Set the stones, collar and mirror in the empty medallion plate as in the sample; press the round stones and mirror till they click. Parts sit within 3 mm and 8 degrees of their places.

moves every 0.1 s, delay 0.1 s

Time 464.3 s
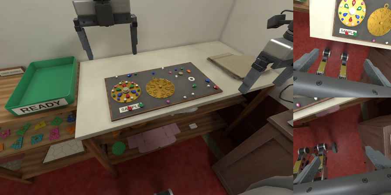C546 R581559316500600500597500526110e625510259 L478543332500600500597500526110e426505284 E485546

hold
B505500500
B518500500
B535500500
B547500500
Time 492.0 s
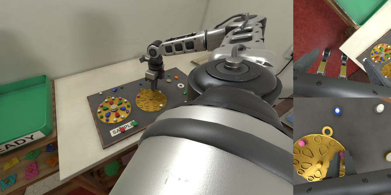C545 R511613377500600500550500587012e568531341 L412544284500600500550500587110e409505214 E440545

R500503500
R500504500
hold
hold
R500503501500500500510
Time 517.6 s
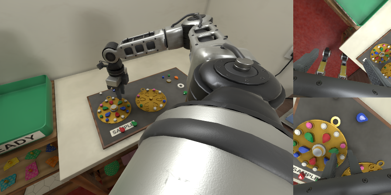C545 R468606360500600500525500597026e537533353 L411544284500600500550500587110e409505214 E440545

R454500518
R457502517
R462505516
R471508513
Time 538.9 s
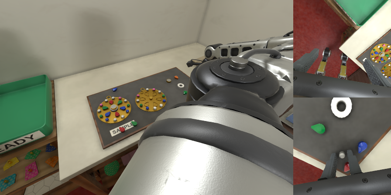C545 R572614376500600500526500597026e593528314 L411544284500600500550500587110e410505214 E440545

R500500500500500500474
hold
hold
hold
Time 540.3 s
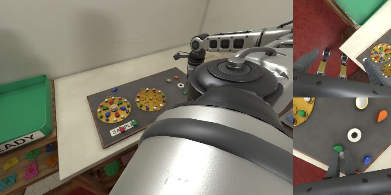C545 R552604375500600500526500597012e591526317 L412543284500600500550500587110e410505214 E440545

R445500498e481504526
R444500498e479505527
R445500498e476507527
R445500498
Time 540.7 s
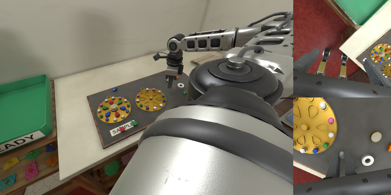C545 R528604374500600500526500597012e583528328 L412544284500600500550500587110e410505214 E440545

R445501498
R446500498
R451504498
R458508499
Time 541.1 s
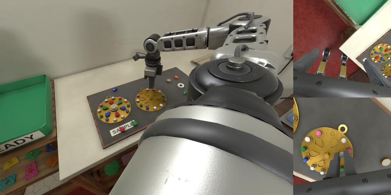C545 R503605373500600500526500597012e565531343 L411543284500600500550500587110e410505214 E440545

R472510499
R486510500
R495507500
hold
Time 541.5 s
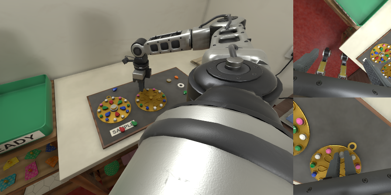C545 R494609373500600500526500597012e558533347 L411543284500600500550500587110e410505214 E440545

hold
hold
R500505500
R500510500
R500509501
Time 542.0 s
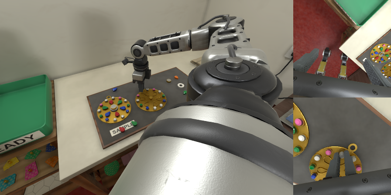C545 R494611373500600500526500597012e558533347 L411543284500600500550500587110e410505214 E440545

R500505500
R500504500
R500504500
hold
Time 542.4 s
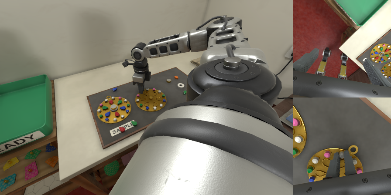C545 R494613373500600500526500597012e557533347 L411543284500600500550500587110e410505214 E440545

hold
R500501500500500500510
R500501500500500500509
hold
hold
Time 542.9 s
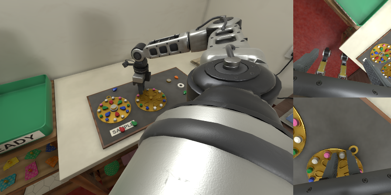C545 R494613373500600500526500597021e557533347 L411543284500600500550500587110e410505214 E440545

R500499500
R500492500
R499484498500500500511
R496482486500502500500
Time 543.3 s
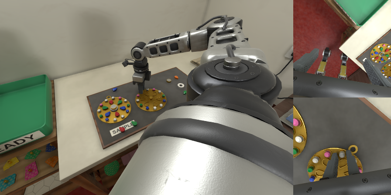C545 R494611373500600500526500597021e557533347 L411543284500600500550500587110e410505214 E440545

R491486473500504500500
R487492462500505500500
R485497456500506500500
R485500452499506500500
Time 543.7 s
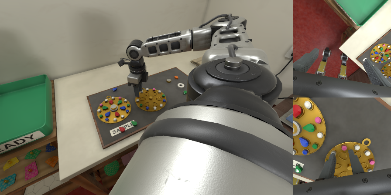C545 R490606358500600500532500595032e558532346 L411543284500600500550500587110e410505214 E440545

R485500452499506500500
R484500452500507500500
R484500453500507500500
R485500453500507500500e475503509
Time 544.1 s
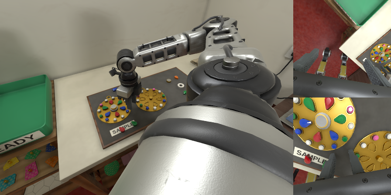C545 R483606337500600501541499591032e552534349 L411543284500600500550500587110e410505214 E440545

R485501454499507500500
R486503458499506500500
R488507464499505500500
R492510475
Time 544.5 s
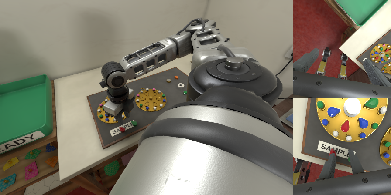C545 R477607320500600500549500587032e540537352 L412543284500600500550500587110e410505214 E440545

R496510487500502500500
R499507495
hold
hold
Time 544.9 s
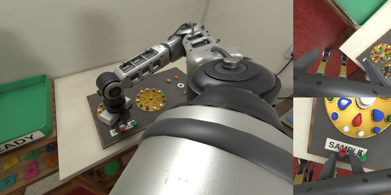C545 R476610316500600500551500586032e536538352 L412543284500600500550500587110e410505214 E440545

hold
R500505500500504500500
R500509500500508500500
R500509500500506500500
R500506501
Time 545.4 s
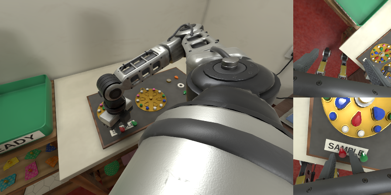C545 R476613316500600500556500583032e536539352 L411543284500600500550500587110e410505214 E440545

R500503500
hold
hold
R500500500500500500468
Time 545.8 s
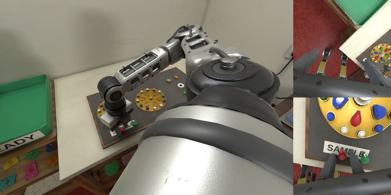C545 R476614316500600500557500582032e535540352 L411543284500600500550500587110e410505214 E440545

hold
hold
hold
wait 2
R500492500
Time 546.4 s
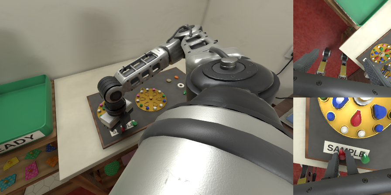C545 R476614316500600500557500582017e535540352 L411543284500600500550500587110e410505214 E440545

R502484502500501500500
R511479510500504500500
R521479521500507500500
R530486529500510500500
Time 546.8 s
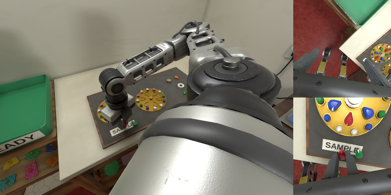C545 R481606321500600500561500579017e544536351 L412543284500600500550500587110e410505214 E440545

R534495534500512500500
R536500535500513500500
R536501536500513500500
R536500536500513499500
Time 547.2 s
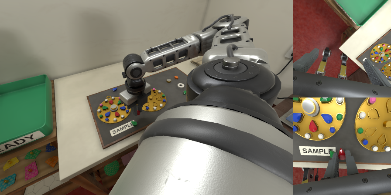C545 R495605335500600500575501567017e565531343 L411543284500600500550500587110e410505214 E440545

R535501535500513499500e534494478
R532503532501512500500e527497480
R528506527501510500500
R519508518500506500500
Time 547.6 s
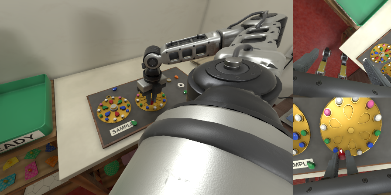C545 R509606349500600500585500553017e576529335 L412543285500600500550500587110e410505214 E440545

R510510510500503500500
R504507504
hold
hold
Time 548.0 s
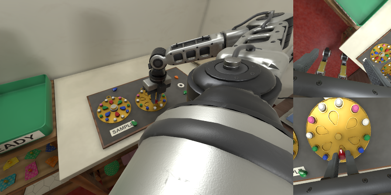C545 R512609351500600500586500550017e577528334 L411543284500600500550500587110e410505214 E440545

hold
R500505500
R500510500
R500510500
R499507500
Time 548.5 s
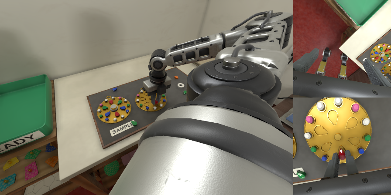C545 R512611351500600500586500551017e576528335 L411543284500600500550500587110e410505214 E440545

R500504500
R500504500
hold
hold
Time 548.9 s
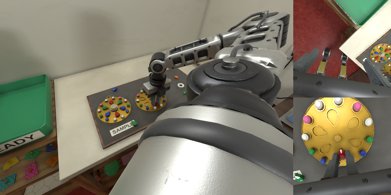C545 R512613352500600500586500550017e576528335 L411543284500600500550500587110e410505214 E440545

hold
R500501500500500500510
R500501500500500500509
hold
hold
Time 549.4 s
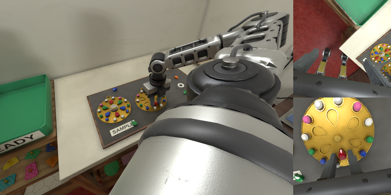C545 R512613351500600500586500550026e576528335 L411543284500600500550500587110e410505214 E440545

R500496500
R500488500
R506483503500506500506
R518484509500516500500
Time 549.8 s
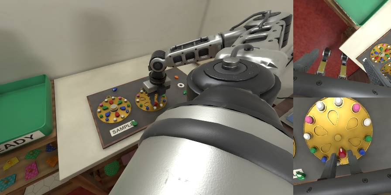C545 R513609352500600500588500548028e578528334 L411543284500600500550500587110e410505214 E440545

R529489515500525500500e521498479
R538495519500531500500
R541499521500535500500
R542500522500536500500
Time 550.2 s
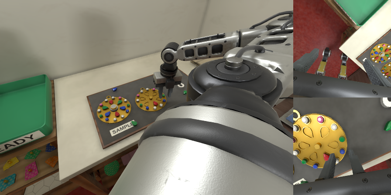C545 R527606359500600500600500507032e586526325 L411543284500600500550500587110e410505214 E440545

R542500522500536499500e512499483
R543500521500536499500e511501484
R540501520500533500500
R536504518500530500500
